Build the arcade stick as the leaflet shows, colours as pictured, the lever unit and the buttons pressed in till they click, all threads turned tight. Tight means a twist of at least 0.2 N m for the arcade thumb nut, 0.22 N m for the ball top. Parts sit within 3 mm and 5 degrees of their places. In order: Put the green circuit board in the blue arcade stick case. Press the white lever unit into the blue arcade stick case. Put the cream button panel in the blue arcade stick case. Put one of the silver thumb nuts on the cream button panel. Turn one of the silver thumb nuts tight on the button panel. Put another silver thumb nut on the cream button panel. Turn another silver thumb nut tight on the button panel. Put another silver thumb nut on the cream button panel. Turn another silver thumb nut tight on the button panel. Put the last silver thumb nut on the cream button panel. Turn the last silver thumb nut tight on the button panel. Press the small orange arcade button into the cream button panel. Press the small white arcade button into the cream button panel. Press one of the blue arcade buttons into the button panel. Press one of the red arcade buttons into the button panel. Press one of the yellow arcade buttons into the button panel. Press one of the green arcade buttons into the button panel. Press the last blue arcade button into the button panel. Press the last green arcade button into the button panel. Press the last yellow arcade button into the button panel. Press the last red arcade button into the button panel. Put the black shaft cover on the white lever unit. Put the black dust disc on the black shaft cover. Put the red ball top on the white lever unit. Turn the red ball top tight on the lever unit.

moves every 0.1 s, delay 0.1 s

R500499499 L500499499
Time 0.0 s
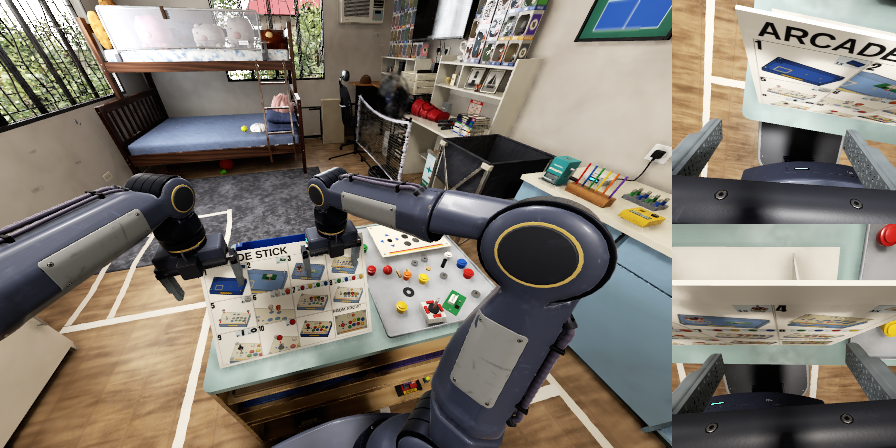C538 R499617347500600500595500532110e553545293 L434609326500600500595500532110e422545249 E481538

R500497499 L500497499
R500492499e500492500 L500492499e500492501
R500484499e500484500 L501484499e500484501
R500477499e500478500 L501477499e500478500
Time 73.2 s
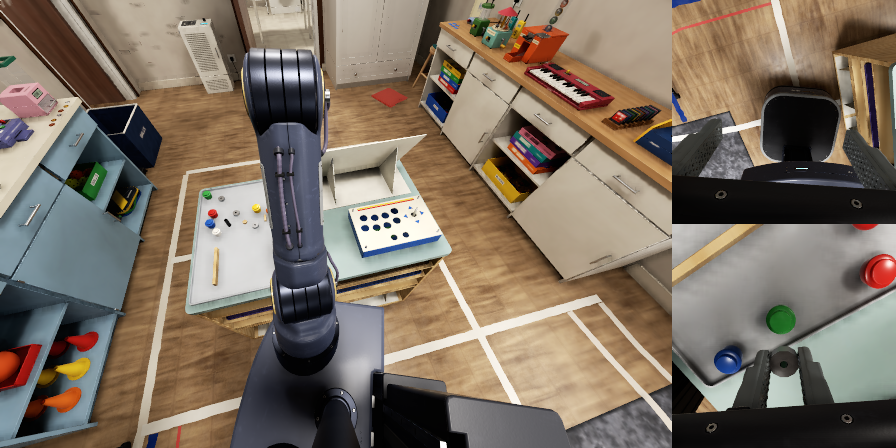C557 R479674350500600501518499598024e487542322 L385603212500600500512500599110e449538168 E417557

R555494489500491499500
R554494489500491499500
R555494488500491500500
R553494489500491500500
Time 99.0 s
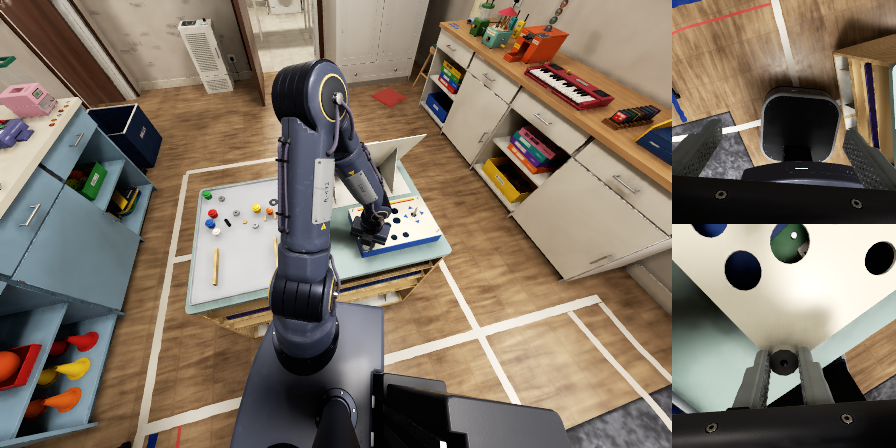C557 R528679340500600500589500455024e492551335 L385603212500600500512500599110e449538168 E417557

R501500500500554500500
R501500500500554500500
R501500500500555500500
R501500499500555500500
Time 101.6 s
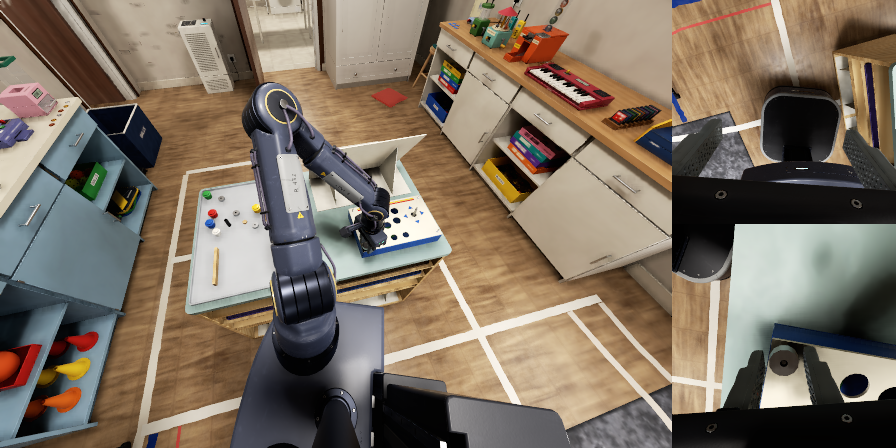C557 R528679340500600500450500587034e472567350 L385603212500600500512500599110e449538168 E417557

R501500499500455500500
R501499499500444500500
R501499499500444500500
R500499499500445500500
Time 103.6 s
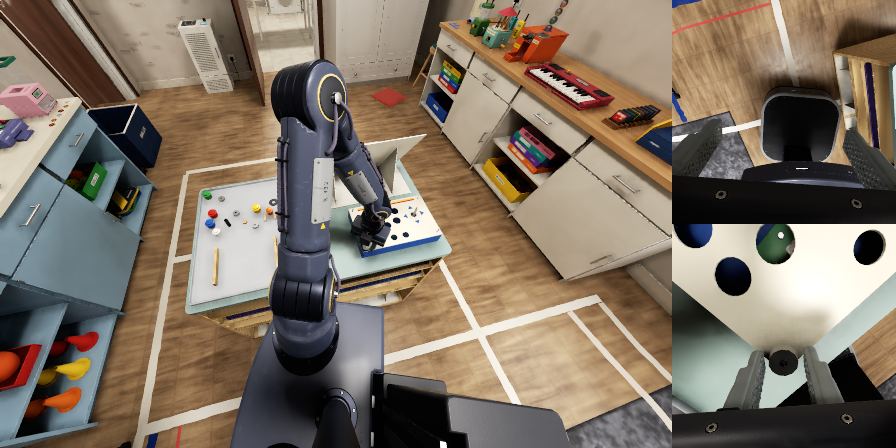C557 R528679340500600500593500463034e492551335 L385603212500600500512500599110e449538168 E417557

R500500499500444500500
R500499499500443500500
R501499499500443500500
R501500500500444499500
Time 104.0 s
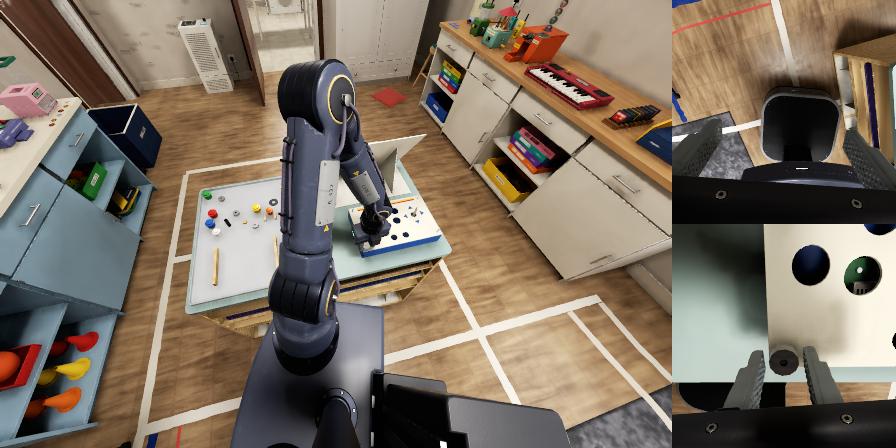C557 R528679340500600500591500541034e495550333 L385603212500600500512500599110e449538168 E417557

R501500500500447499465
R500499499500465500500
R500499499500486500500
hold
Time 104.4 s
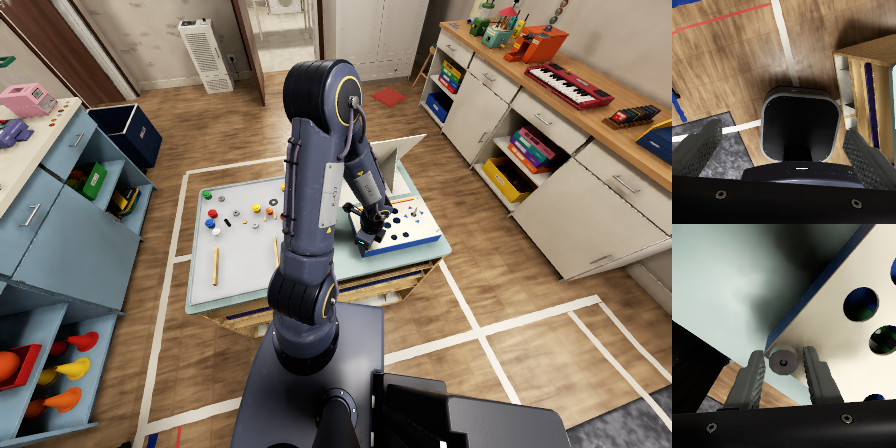C557 R528679340500600500551500586032e497549331 L385603212500600500512500599110e449538168 E417557

R500500500500499500500
hold
hold
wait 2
R500500499500508501500
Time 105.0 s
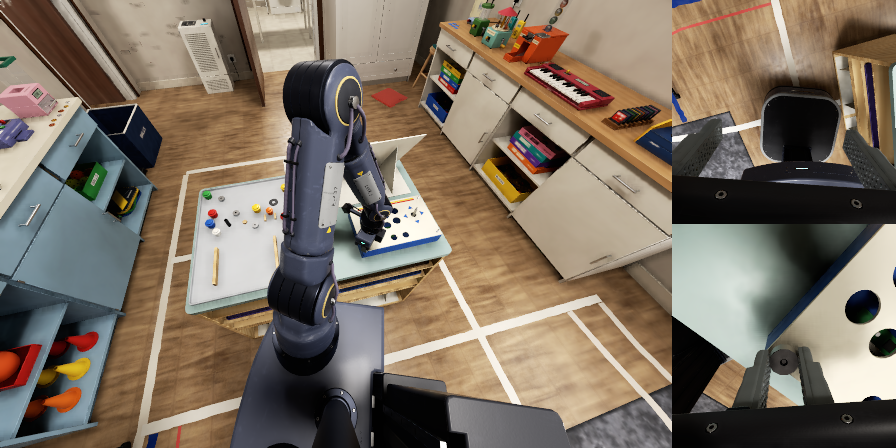C557 R528679340501600500550500587024e497549331 L385603212500600500512500599110e449538168 E417557

R500500499500518501500
R500500499500533500500
R500500499500547500500
R500500499500554500500
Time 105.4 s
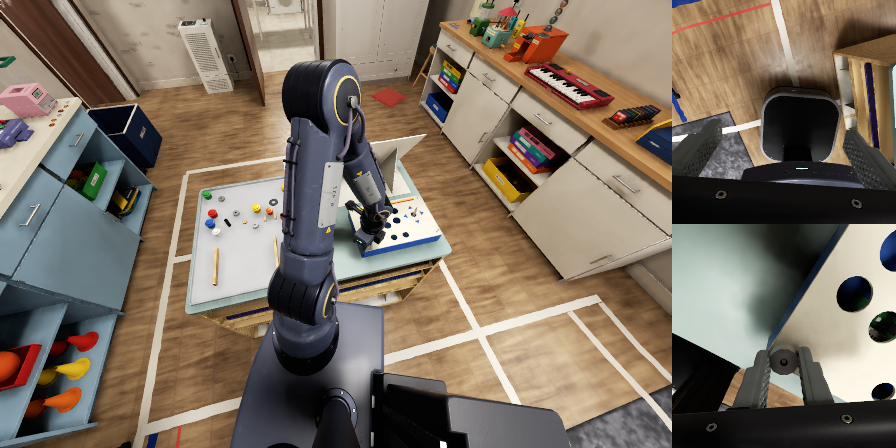C557 R528679340500600500570500572024e497549332 L385603212500600500512500599110e449538168 E417557

R500500499500555500500
R501500499500554500500
R501500500500554500500
R501500500500555500500
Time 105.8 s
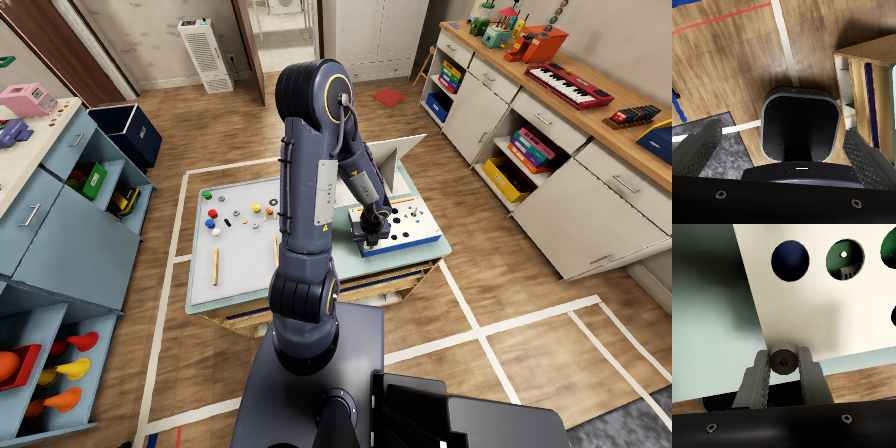C557 R528679340500600500600500503024e494550334 L385603212500600500512500599110e449538168 E417557

R501500500500554500500
R501500500501554500500
R501500499501554500500
R501500499500555500500
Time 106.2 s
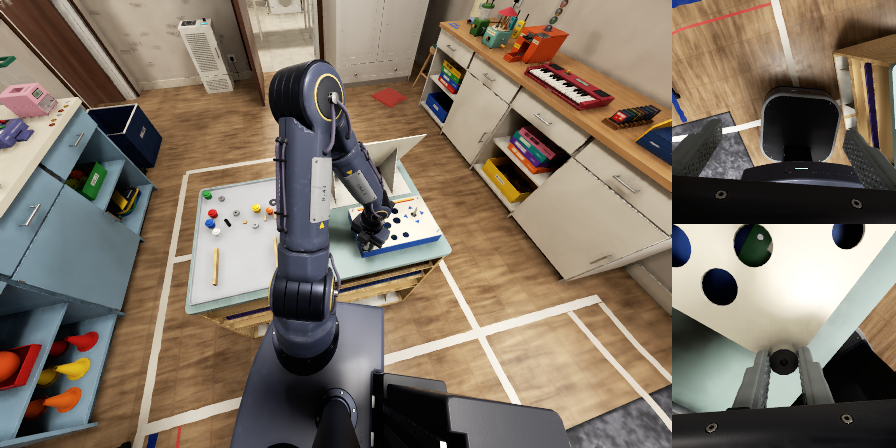C557 R528679340500600500573500431024e491551336 L385603212500600500512500599110e449538168 E417557

R501500499500555500500
R501500499500554500500
R502500499500554500500
R502499499500554500500e488508510
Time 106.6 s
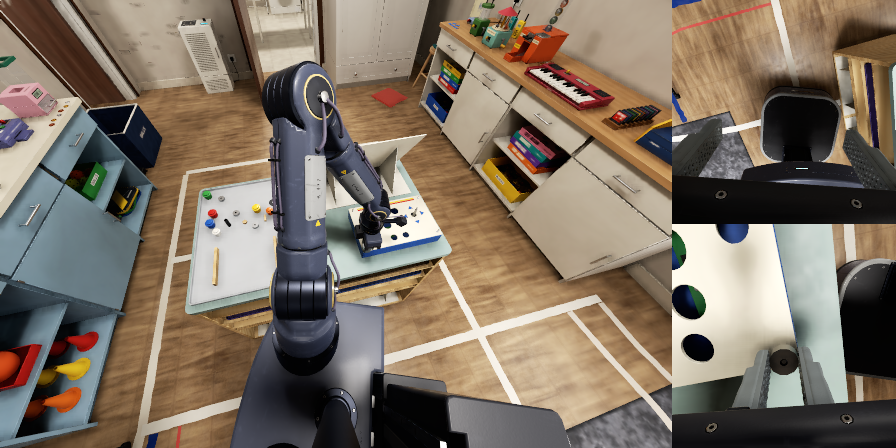C557 R528679340500600500503500400024e487553339 L385603212500600500512500599110e449538168 E417557

R502499499500555500500
R501499499500554500500
R501499498500553500500
R501499498500544500500
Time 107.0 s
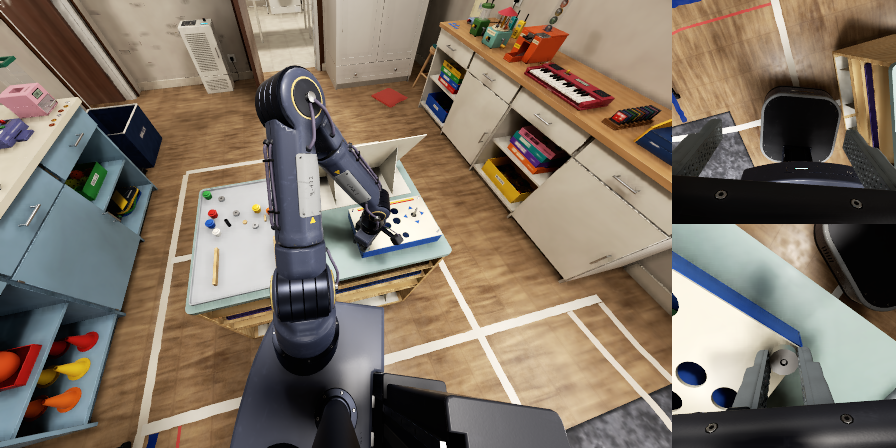C557 R528679340500600500432500427024e483557342 L385603212500600500512500599110e449538168 E417557

R501499498500535500500
R501499498500530500500
R501499498499526500500
R501499498499516500500
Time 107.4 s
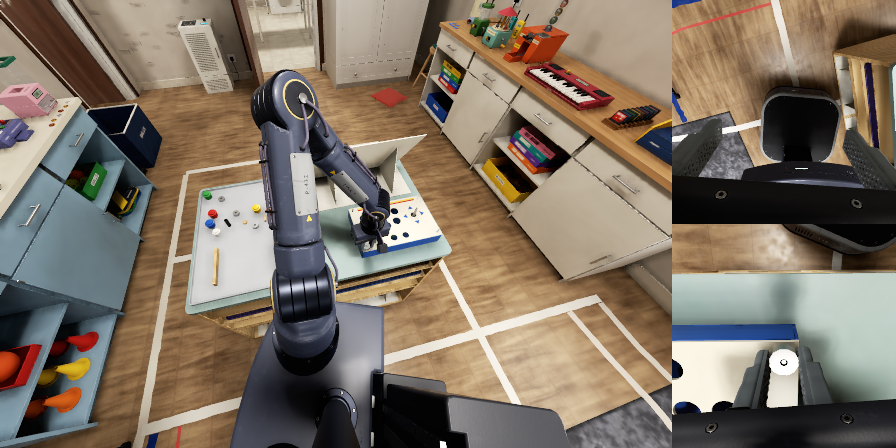C557 R528679340500600501404500473024e479559345 L385603212500600500512500599110e449538168 E417557

R501499499500506500500
hold
hold
R501499500500511500500
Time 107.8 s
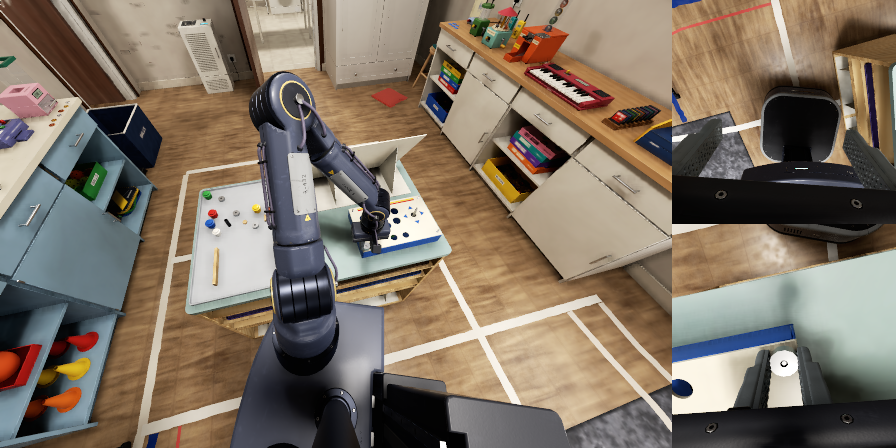C557 R528679340500600500401500488023e478560346 L385603212500600500512500599110e449538168 E417557

R501499500500522500500
R501499500500527500500
R501499500500526500500
R501499499500517500500
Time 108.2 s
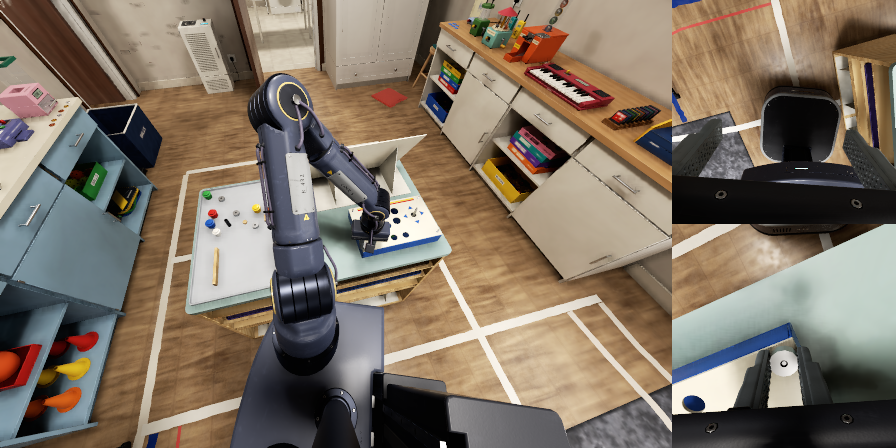C557 R528679340500600500401500512023e477562347 L385603212500600500512500599110e449538168 E417557

R501499499501507500500
hold
hold
R501499499500507500500
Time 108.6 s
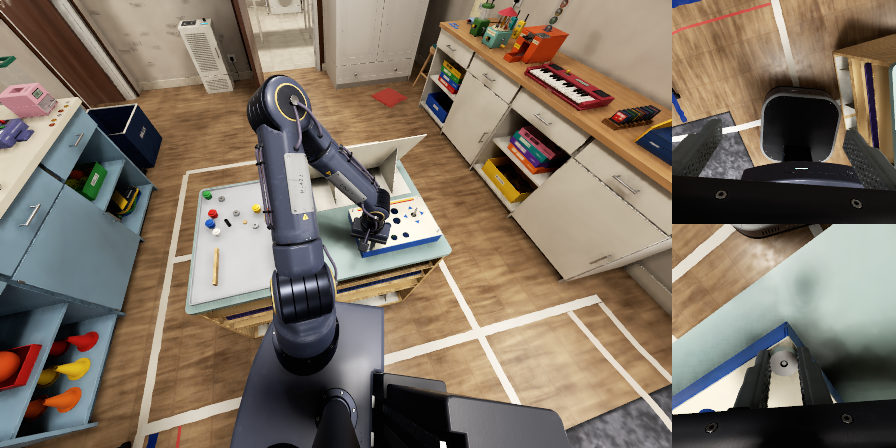C557 R528679340500600500404500527023e476562347 L385603212500600500512500599110e449538168 E417557

R501499499500514500500
R501499500500517500500
R501499499500516500500
R501499499500511500500
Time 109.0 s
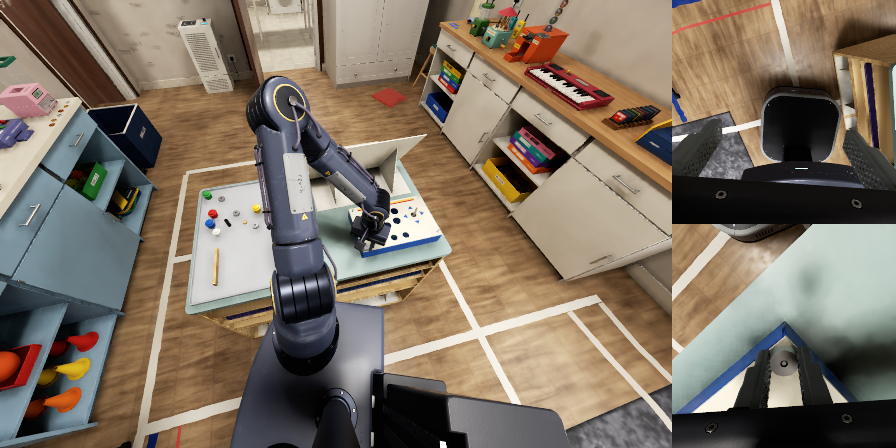C557 R528679340500600500409500541023e475563348 L385603212500600500512500599110e449538168 E417557

hold
hold
R501499499500501500515
hold
hold
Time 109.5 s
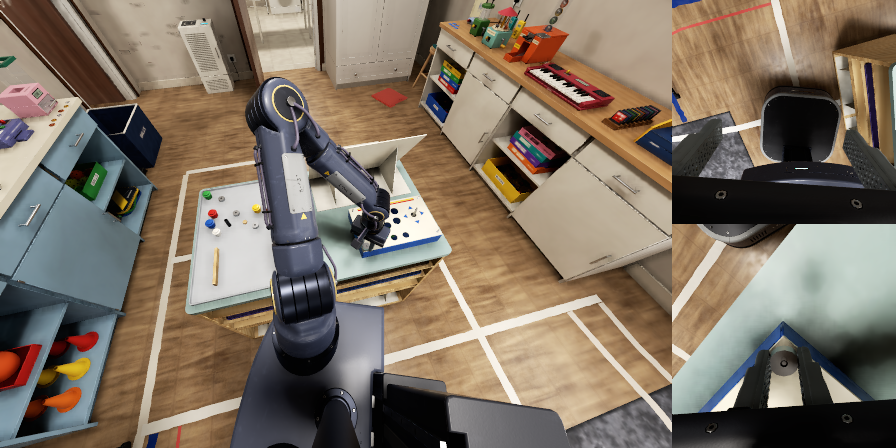C557 R528679340500600500413500549023e475564348 L385603212500600500512500599110e449538168 E417557

hold
hold
R500500500
hold
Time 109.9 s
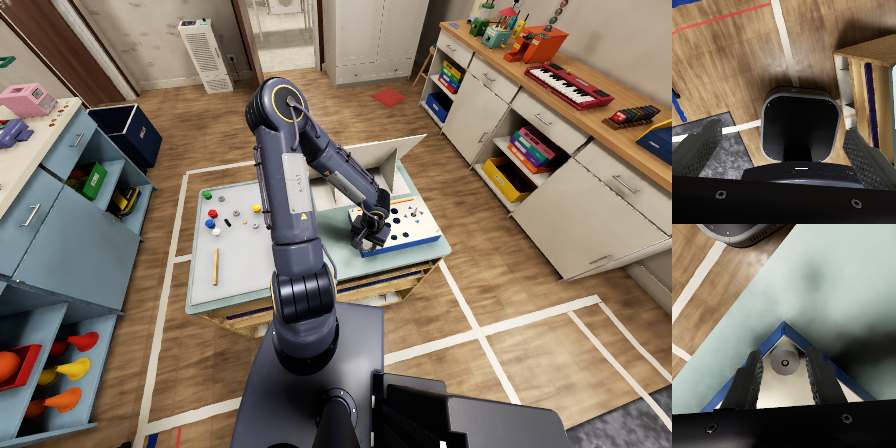C557 R528679340500600500413500549038e475564348 L385603212500600500512500599110e449538168 E417557

hold
hold
R501493499
R500485499500500500504
R495479500500498500500
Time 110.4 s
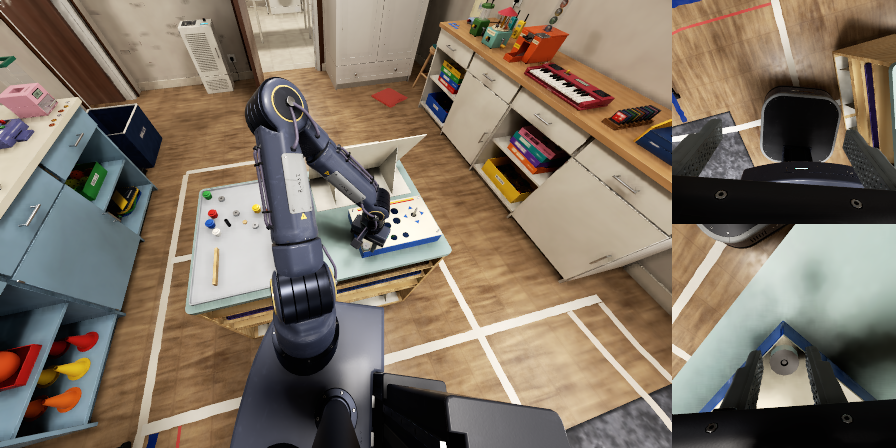C557 R528678340500600500413500549038e475563347 L385603212500600500512500599110e449538168 E417557

R488478502500496500500
R476486506500492500500e480483476
R464496509500488500500
R453503513500484500500
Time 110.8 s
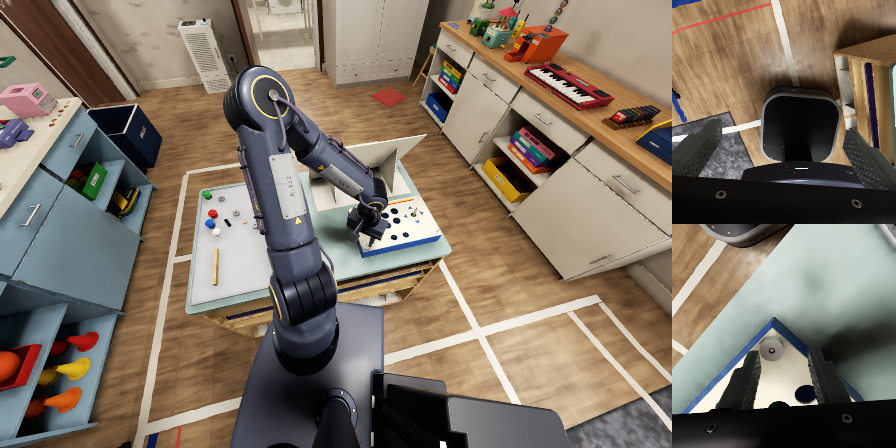C557 R523671342500600500410500544042e469555339 L385603212500600500512500599110e449538168 E417557

R449504514500482500500
R445505514500481500500
R446504514500481501500
R445504515500480501500
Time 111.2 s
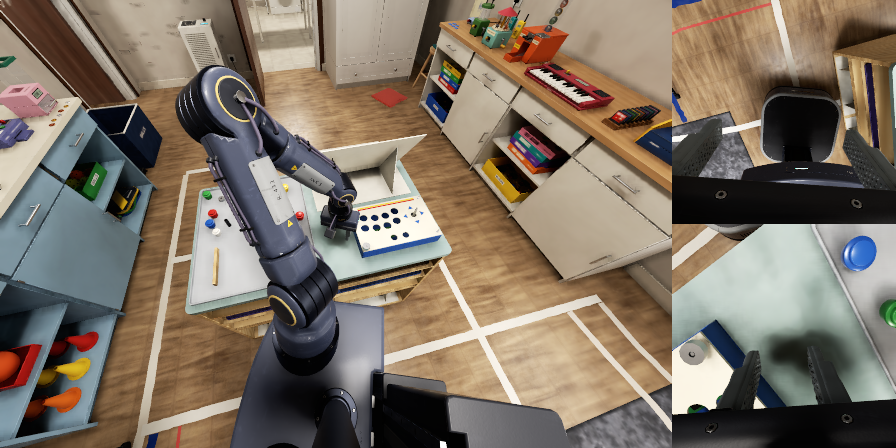C557 R502672347501600500402501521042e458552329 L385603212500600500512500599110e449538168 E417557

R446504515500481501500
R444504515500481500500
R445504515501481501500
R446504515501481501500
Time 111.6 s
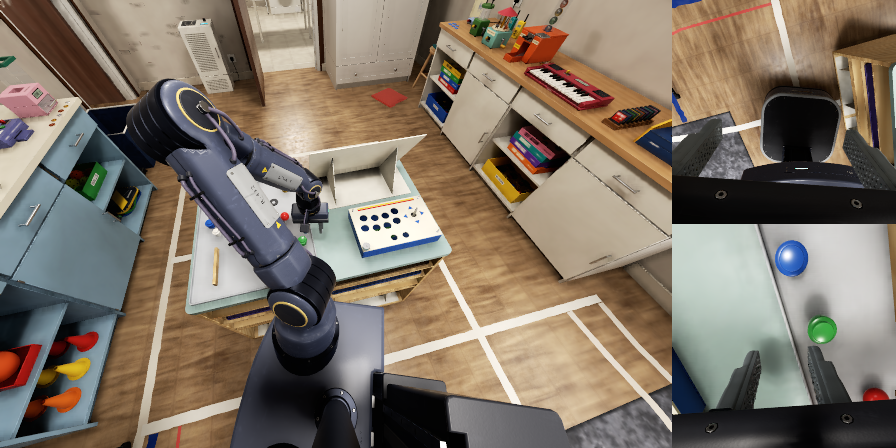C557 R479674354501600500400501493042e445553321 L385603212500600500512500599110e449538168 E417557

R446504515500481501500
R445504515500481500500
R445504515500481501500
R447503514500481501500
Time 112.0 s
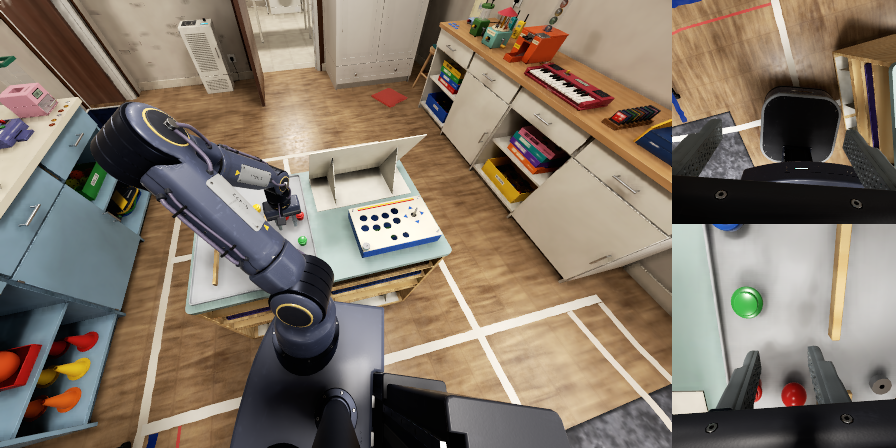C557 R456676360501600500406501466042e434558314 L385603212500600500512500599110e449538168 E417557

R446503515500481501500
R449504514501482500500
R455504513501484500500
R465502509500488501500
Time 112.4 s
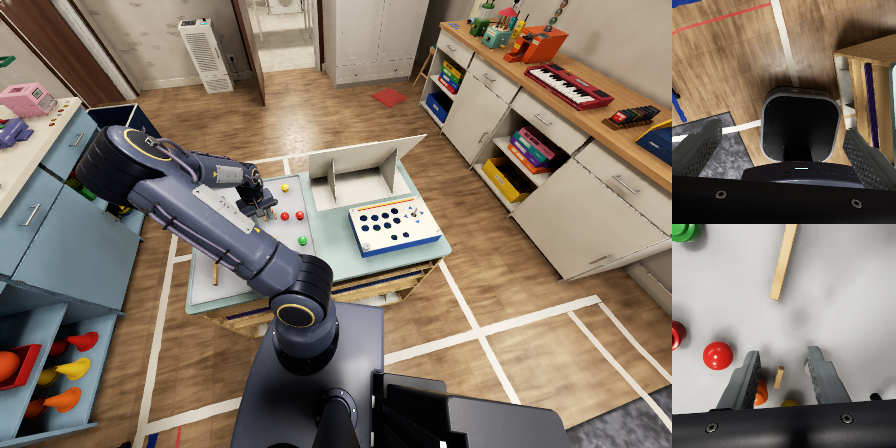C557 R434678367501600500418501442042e427564312 L385603212500600500512500599110e450538168 E417557

R479500506500493501500
R491500502500497501500
hold
R501499500
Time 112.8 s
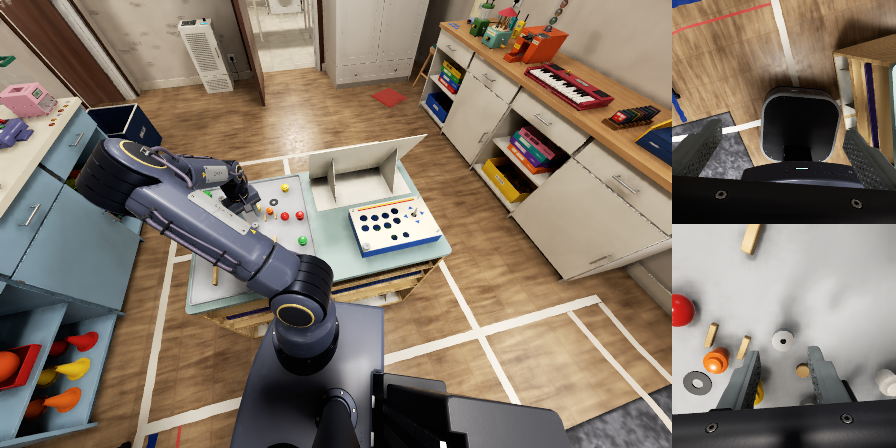C557 R423679369500600500426500432042e424568311 L385603212500600500512500599110e450538168 E417557

hold
hold
hold
R501499500
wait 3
R501505500
R501513500
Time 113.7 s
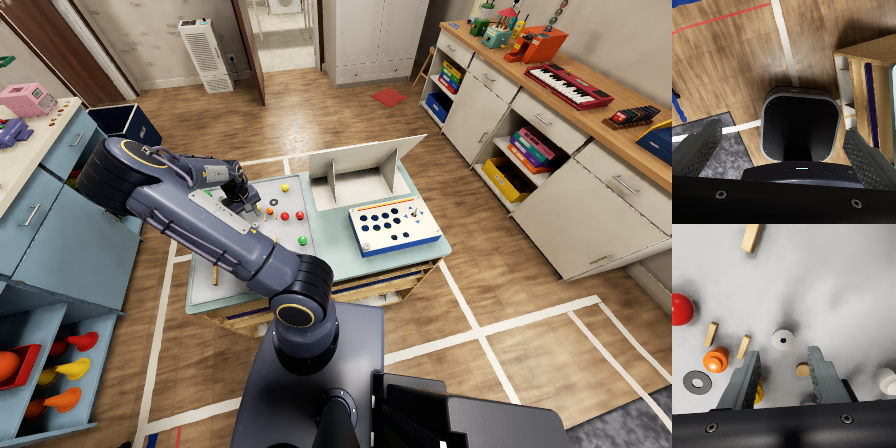C557 R423679370500600500426500432042e424568312 L385603212500600500512500599110e450538168 E417557

R501522500
R501526499
R501524500
R501518500500499500460
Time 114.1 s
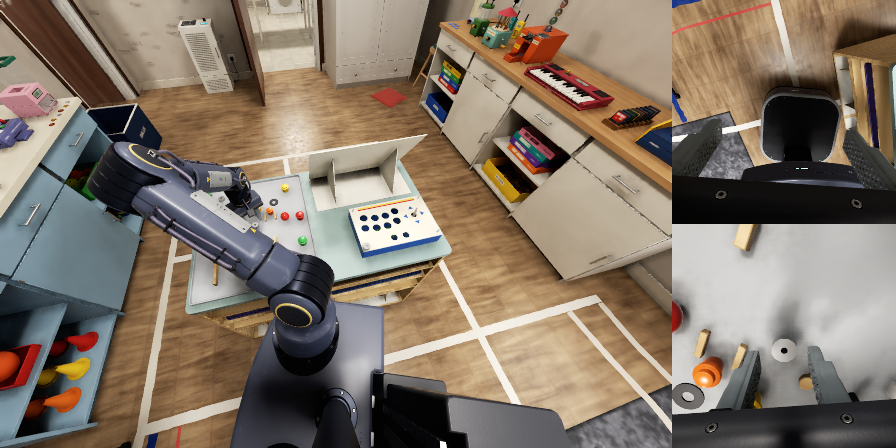C557 R423687370500600500426500433042e422572315 L385603212500600500512500599110e450538168 E417557

R501509500500500500460
R501503499500500500460
hold
R501499499500500500469
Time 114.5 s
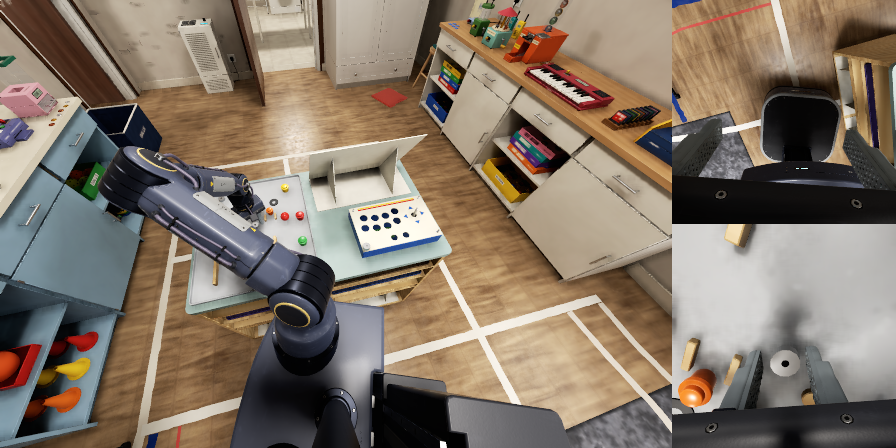C557 R423692370500600500426500432031e421576317 L385603212500600500512500599110e450538168 E417557

R501499499
hold
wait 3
R501492499
R503485499500499500500
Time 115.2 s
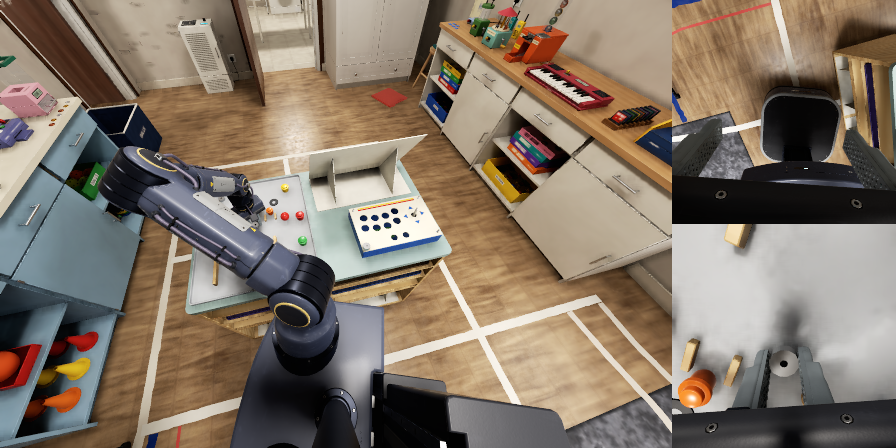C557 R424692370500600500426500432024e421576317 L385603212500600500512500599110e450538168 E417557

R510481498500496500500
R520483498500493500500
R533487498500488500500e517482506
R544491497500484500500e523481512
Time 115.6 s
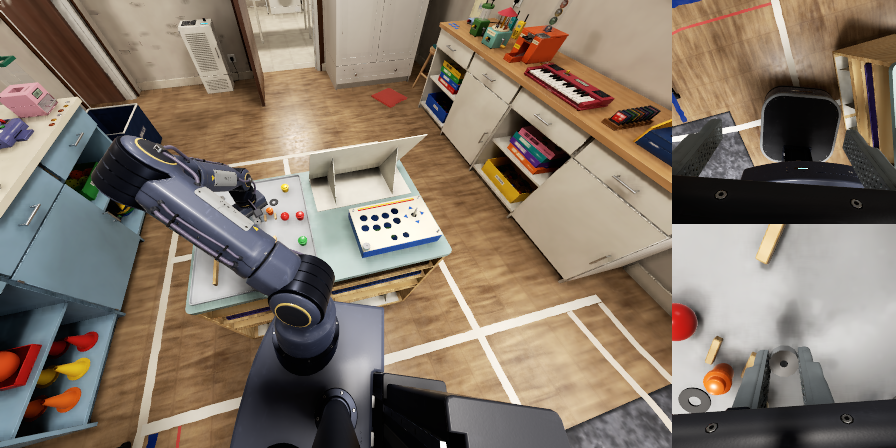C557 R429685369500600500432500427024e424570316 L385603212500600500512500599110e450538168 E417557

R550494496500482500500e529481517
R553494495500481500500e533480519
R553494495500481500500e534482518
R554494495500480500500
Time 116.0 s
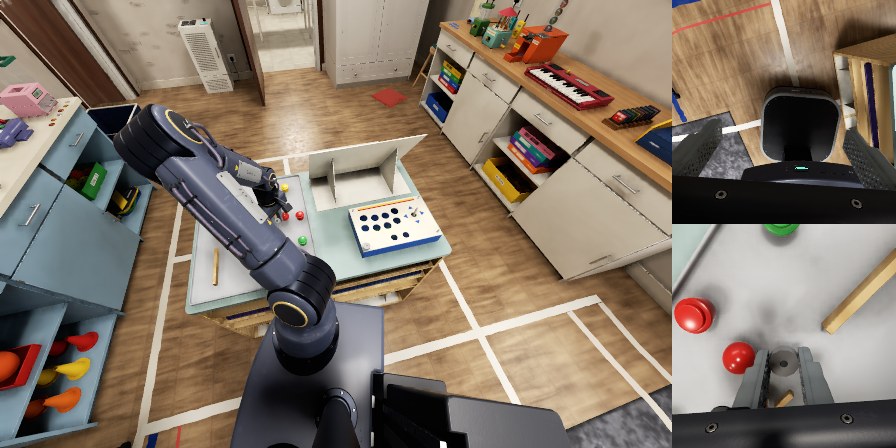C557 R450683368500600500453500412024e436562323 L385603212500600500512500599110e450538168 E417557

R552494495500480500500
R553494496500480500500
R553494496500481500500
R553494495500481500500
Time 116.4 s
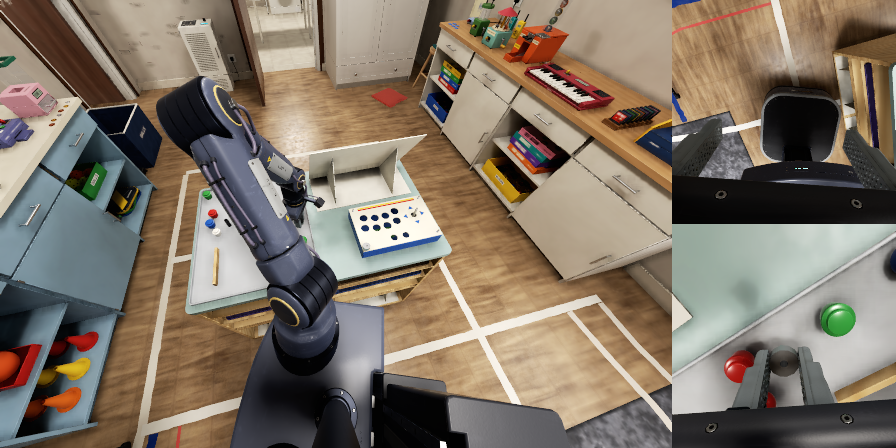C557 R471681366500600500480500402024e452555330 L385603212500600500512500599110e449538168 E417557

R553494495500480499500
R553494495500480499500
R554494496500480500500
R553494496500481500500
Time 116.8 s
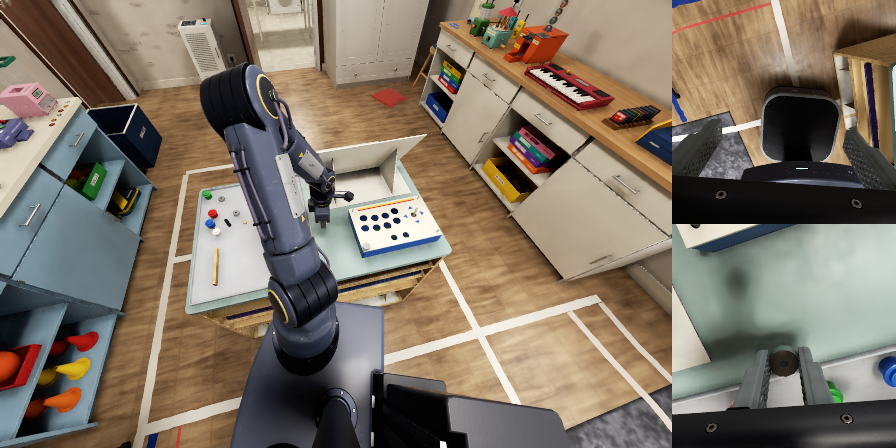C557 R493679365500600500508500400024e467552334 L385603212500600500512500599110e449538168 E417557

R553494495500481500500
R554494495500480500500
R554494495500480500500
R553494496500480499500
